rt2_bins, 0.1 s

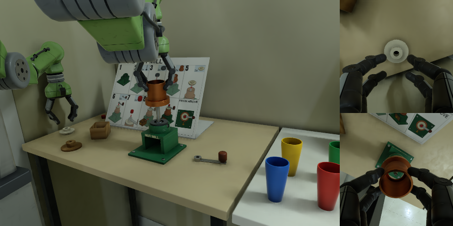R 422 -66 1012, 5 2 -100, 41 -91 0, 40, tips 19 -28 146, 18 27 146, -18 28 146, -18 -29 146. L 455 382 858, 0 0 -100, -85 52 0, 36, tips 18 26 147, 18 -26 147, -18 -26 147, -18 26 147. Base. Camera -251 -428 1160, 86 41 -30, 42 -91 -6

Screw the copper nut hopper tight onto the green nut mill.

0 128 128 117 127 131 137 205 128 128 128 128 128 128 128 128 128 128 128 128 128 128 128 128 128 128 183 128 128 128 128 128 128 128 128 128 128 128 128 128 128 128
